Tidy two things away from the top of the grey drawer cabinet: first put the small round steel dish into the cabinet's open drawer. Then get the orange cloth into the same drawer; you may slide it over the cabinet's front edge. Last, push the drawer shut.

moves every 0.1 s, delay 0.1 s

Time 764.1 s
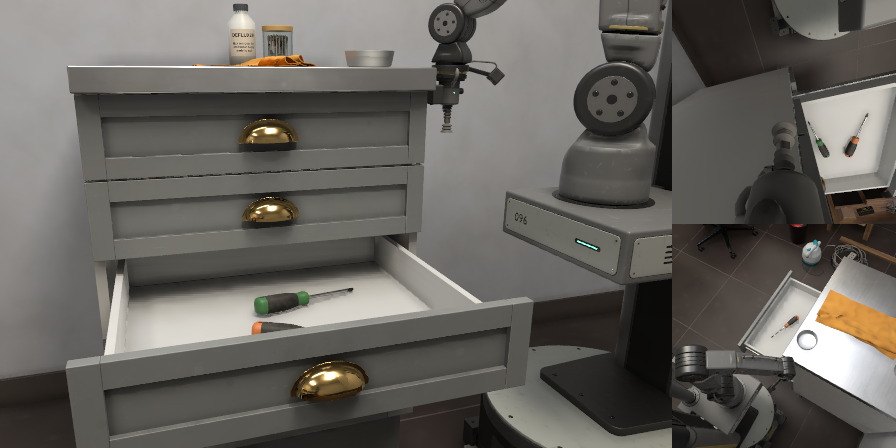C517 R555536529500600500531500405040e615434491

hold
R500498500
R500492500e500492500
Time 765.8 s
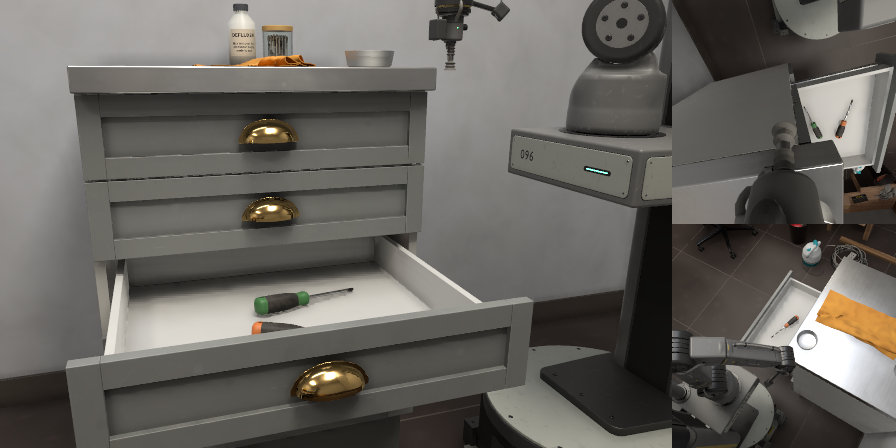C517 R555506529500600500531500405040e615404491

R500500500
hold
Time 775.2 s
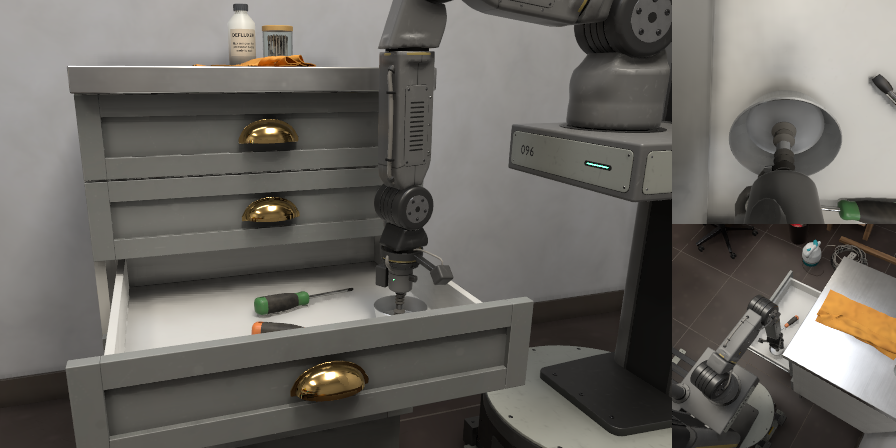C517 R529608471500600500436500423000e536472472

hold
hold
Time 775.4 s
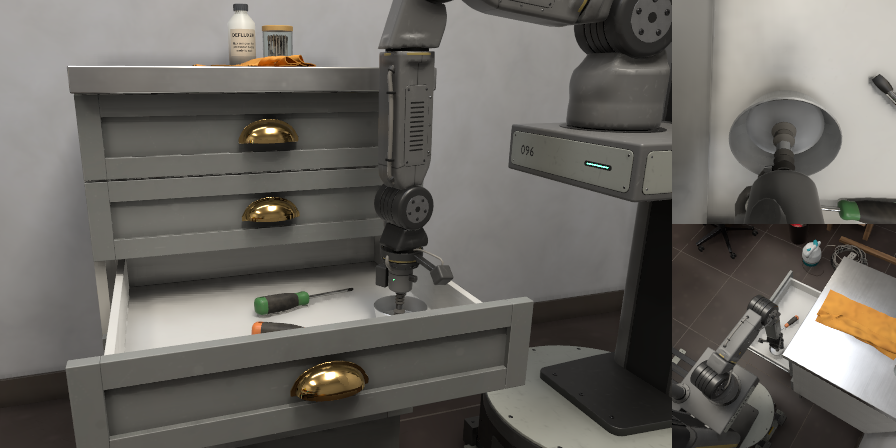C517 R529608471500600500436500423040e536472472

hold
R500495500
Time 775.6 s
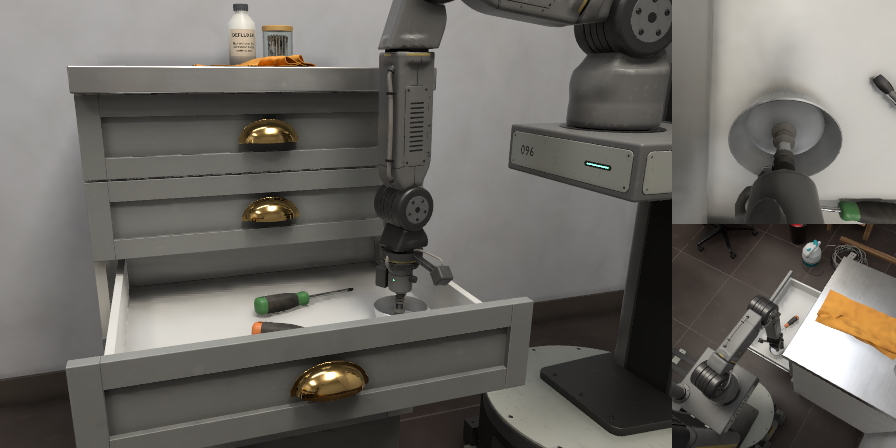C517 R529608471500600500436500423040e536472472

R500485500
R500472500
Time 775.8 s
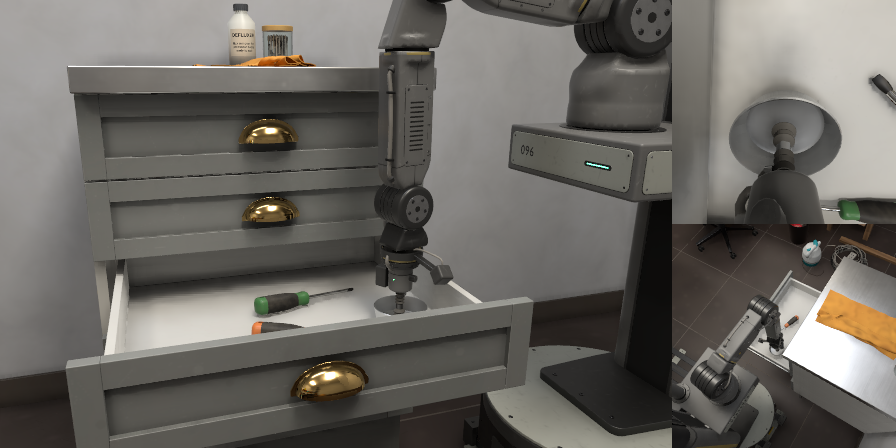C517 R529606471500600500436500423040e537469473

R499460500
R498452500
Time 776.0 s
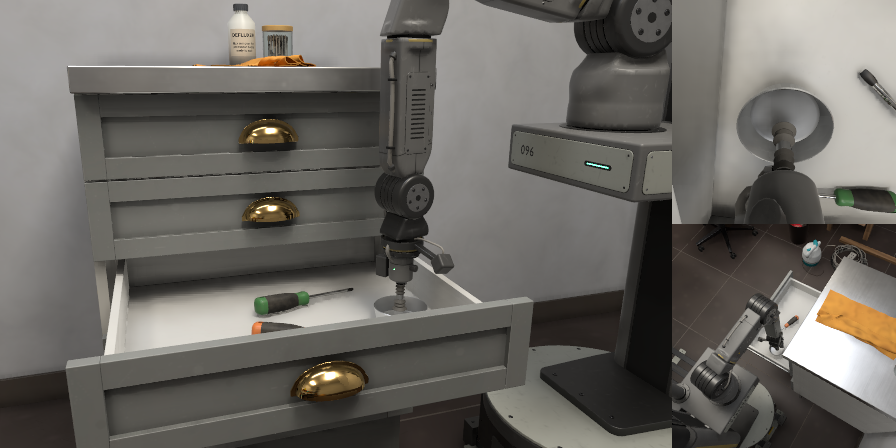C517 R529596471500600500436500423040e539460474

R495448500
R492448499501500500500
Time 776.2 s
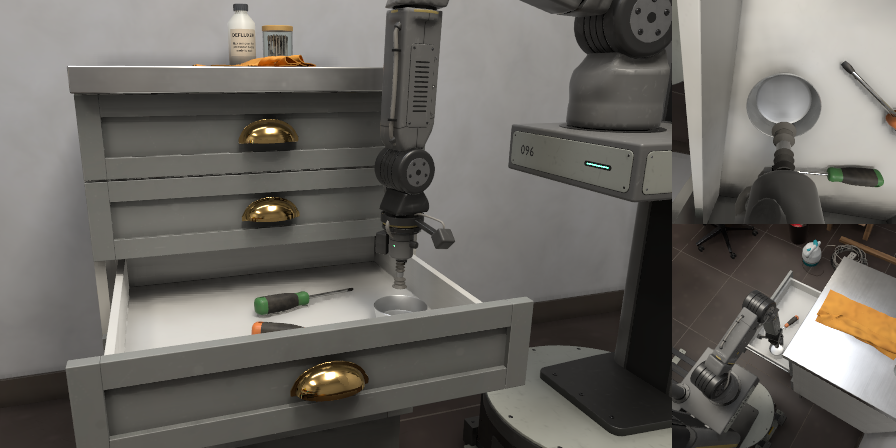C517 R528588471500600500436500423040e543449476

R490448499501500501500
R489448499501499502500e527460515
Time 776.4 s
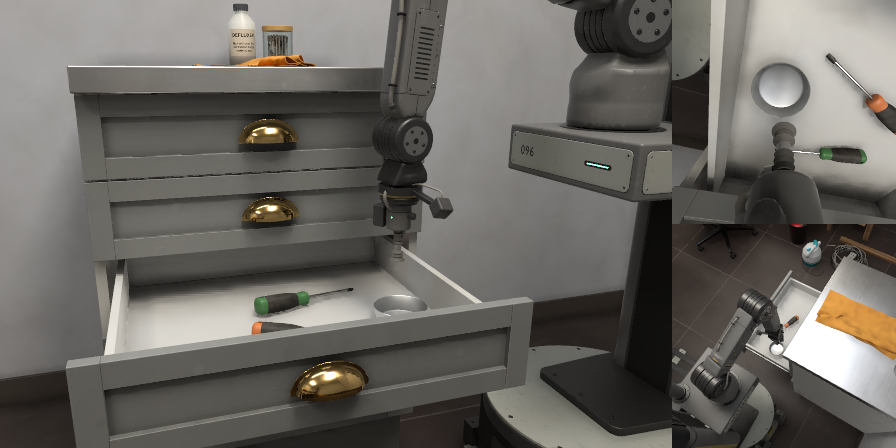C517 R526576471499600501436500423040e549440478

R487449499501499502500
R485449499501500502500
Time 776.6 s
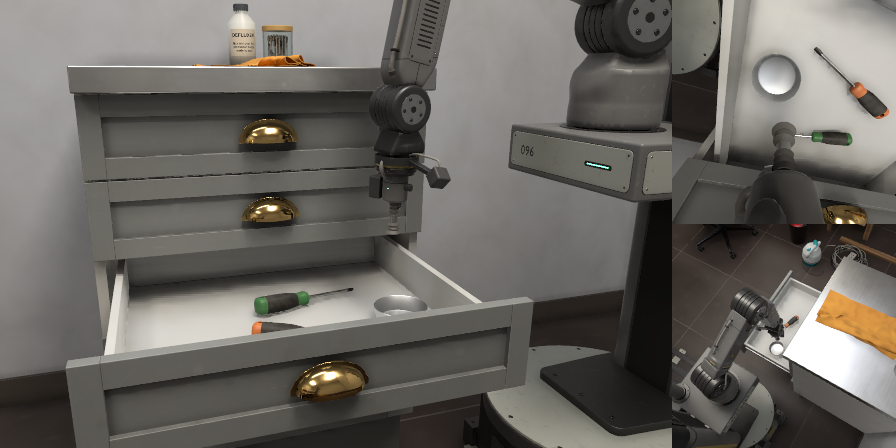C517 R523561471497600501437499422040e555431482

R485450499501500502500
R484450499
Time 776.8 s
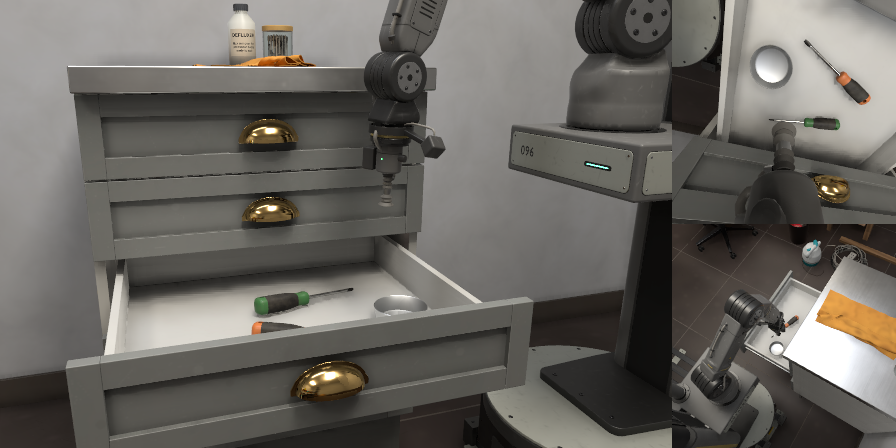C517 R520553470495600502437499422040e562425484

R483450499501499502500
R483450498
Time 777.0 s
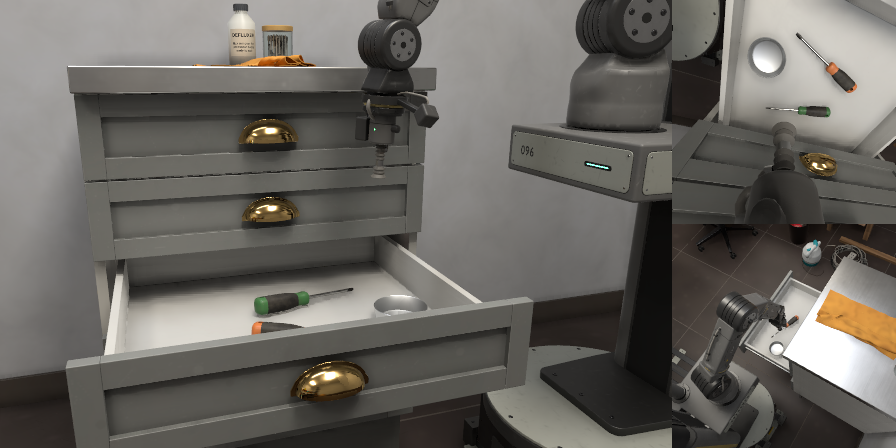C517 R516542470494600502437498422040e568419486

R483450498501500502500
R482450500501500502500
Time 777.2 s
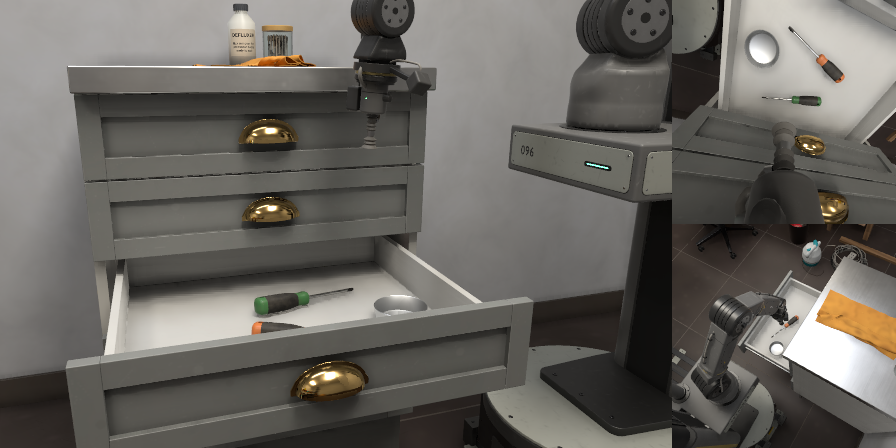C517 R513530470492600503438498422040e574416487

R482451501501499502500
R480452505501499503500
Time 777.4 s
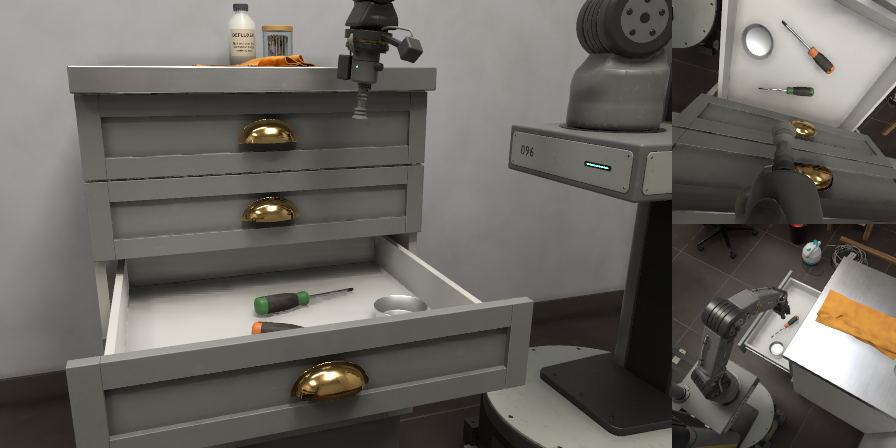C517 R508516470490599504438497421040e579413488

R477454509501500503500
R474457516501500503500
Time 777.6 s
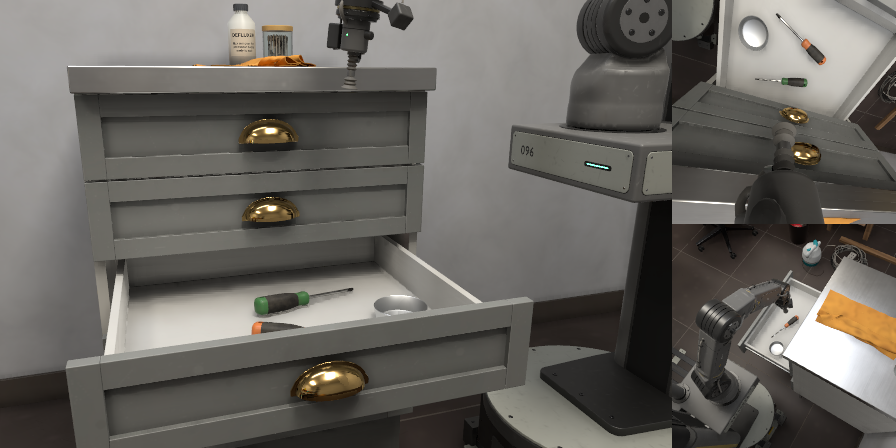C517 R504508471488599504438496421040e582412488

R472462523502499503500
R471469529502499503500
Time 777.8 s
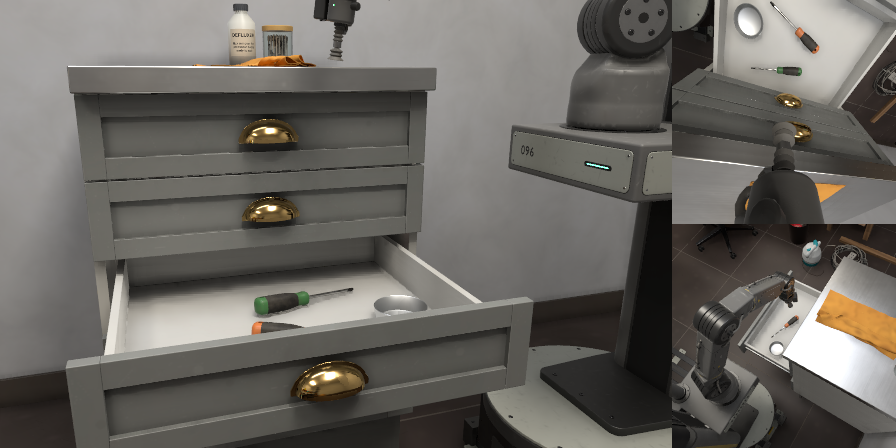C517 R498499475486599505439495421040e582412489

R470477535501500503500
R470484539501500503500
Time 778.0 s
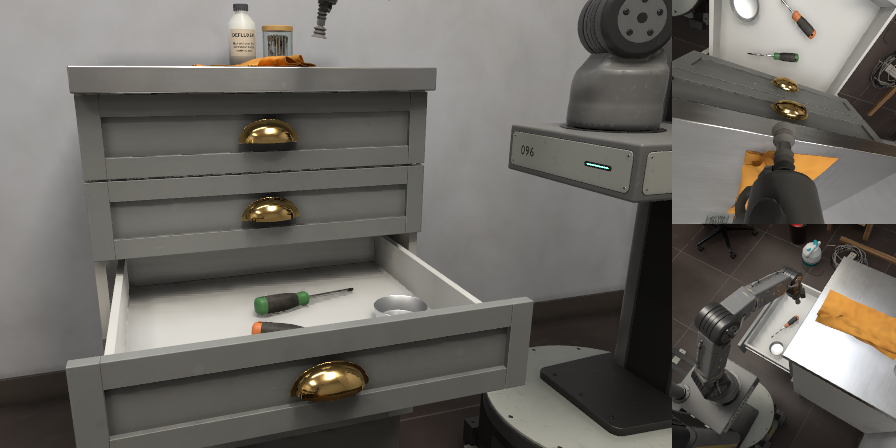C517 R492492482484598506439495421040e580413491

R470489542501499503500e483509516
R471495544501499503500
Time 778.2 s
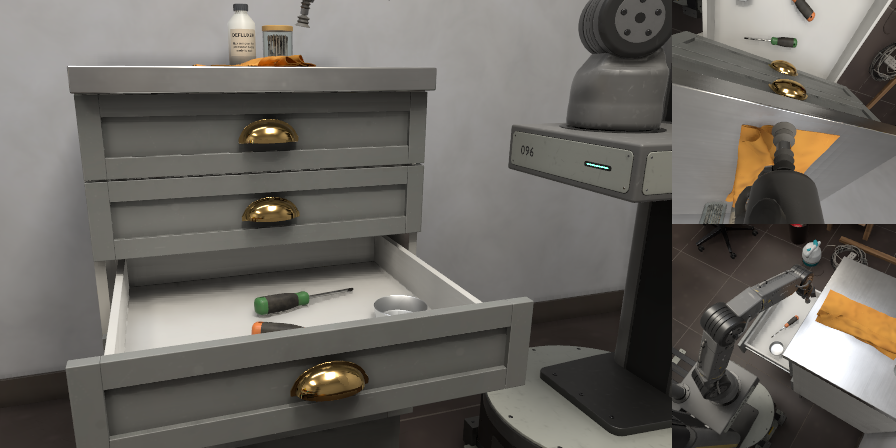C517 R485489491482598507440494421040e576415495

R472499546501500503500
R473500545501500502500
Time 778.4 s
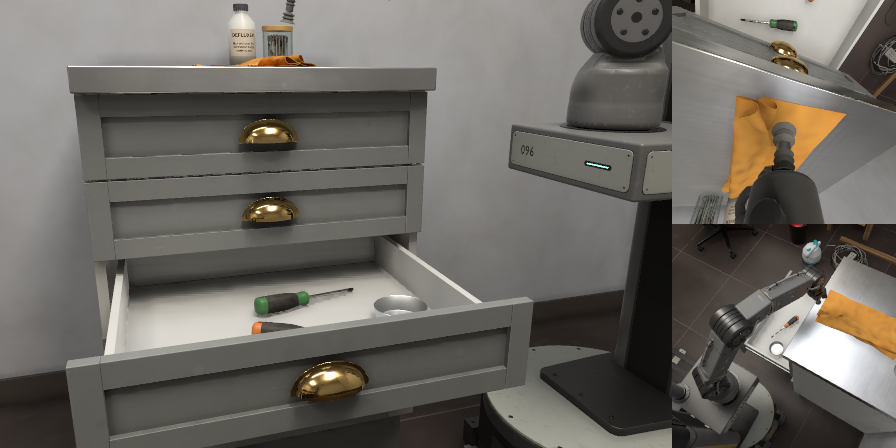C517 R478488501480598507440494420040e571418498

R473500545501500502500
R472501546501500503500
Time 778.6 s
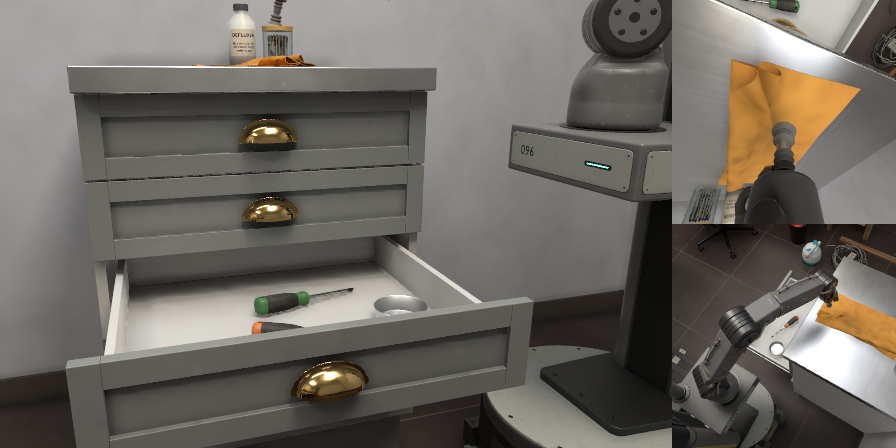C517 R472488511479597508440493420040e566422502

R472502546501500503500
R473504546501499502500
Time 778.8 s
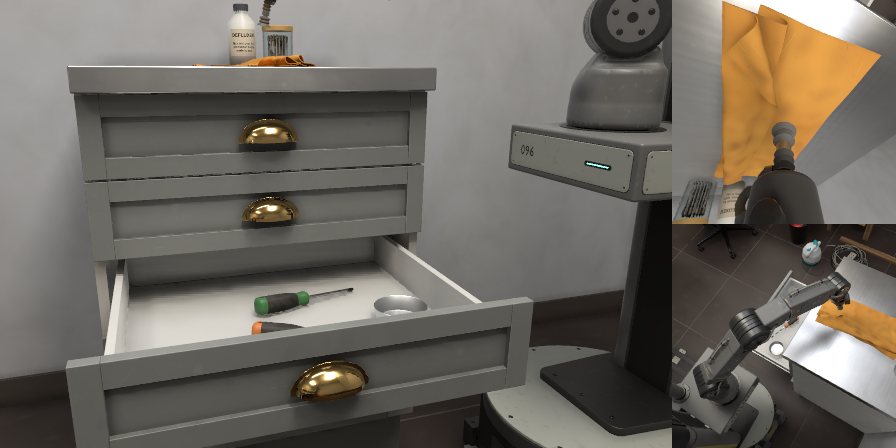C517 R466488522477597508440493420040e561427506

R474507545502499502500
R475511544502500503500
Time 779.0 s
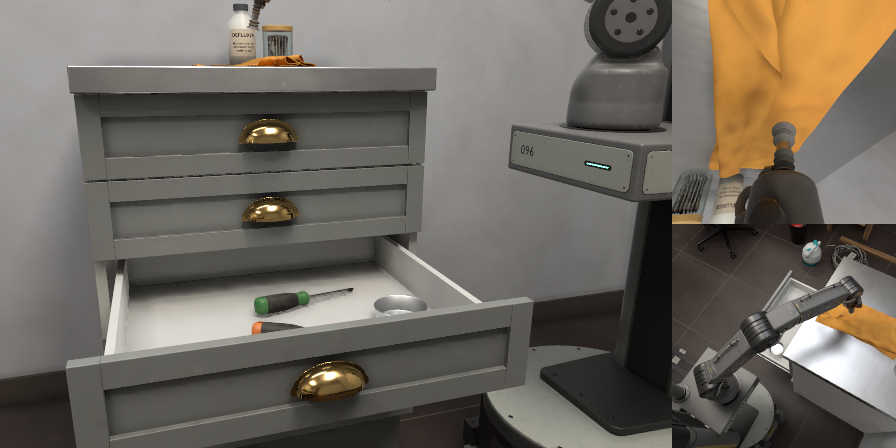C517 R460489532476597509441493419040e555434511

R478515542501500503500
R484518536
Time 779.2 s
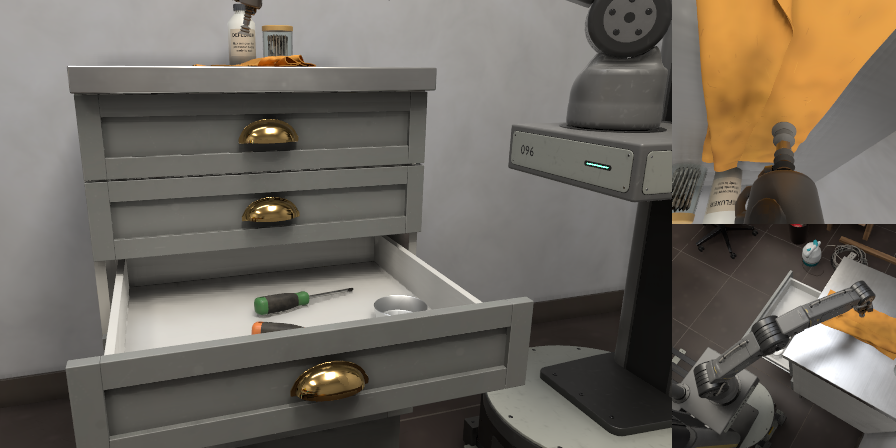C517 R454492542474596510441492419040e550443515

R490518524
R495512513
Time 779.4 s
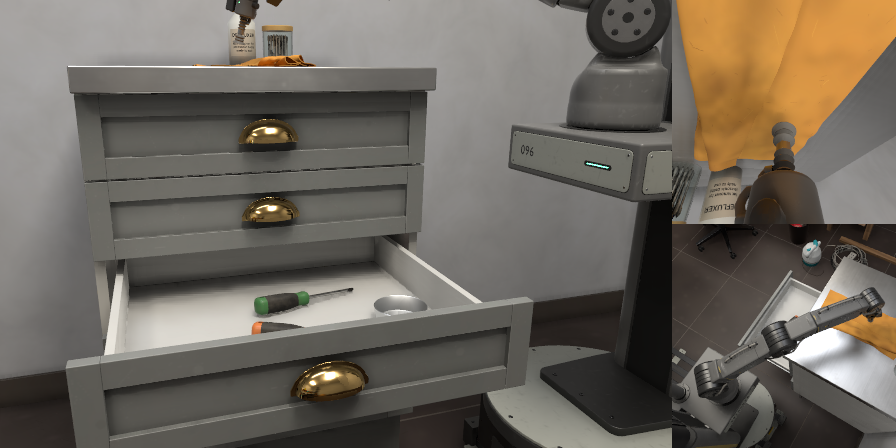C517 R451497549473596510441492419040e547450518

R498505505
R499501501
